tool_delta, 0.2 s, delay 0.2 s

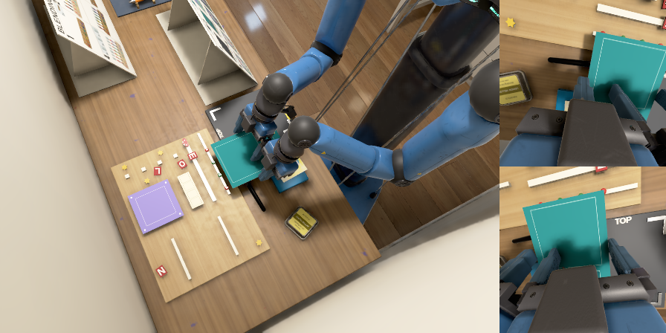R 55 957 476, -28 94 -21, -48 6 87, 94. L 105 960 376, -32 94 -14, -44 -2 90, 0. Base. Camera 1022, 6 92 39, 100 -6 0

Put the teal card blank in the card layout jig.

R445539475502500500500 L445549480498500500501 B500500500
